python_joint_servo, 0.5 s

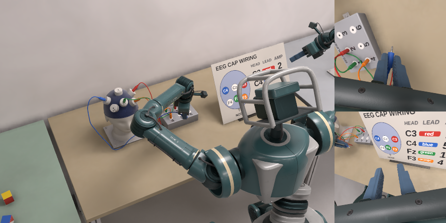R joints 133 87 -83 106 -61 93 11, 370 -369 1124, 53 45 -71, 42 -87 -24, 27. L joints 114 33 -107 98 -77 74 -61, 496 106 899, 18 -10 -98, -81 55 -20, 11. Torso joints 249. Base. Camera -714 753 2116, 69 -32 -66, -45 -89 -3
right.servo_j([2.325, 1.524, -1.451, 1.842, -1.056, 1.628, 0.197])
right.gripper.move(0.027)
left.servo_j([1.986, 0.572, -1.865, 1.717, -1.348, 1.295, -1.063])
left.gripper.move(0.011)
torso.move(0.249)
base.move(0.000, 0.000, 0.000)

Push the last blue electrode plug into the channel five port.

left.servo_j([2.040, 0.361, -1.919, 1.592, -1.539, 1.358, -1.170])
left.gripper.move(0.000)
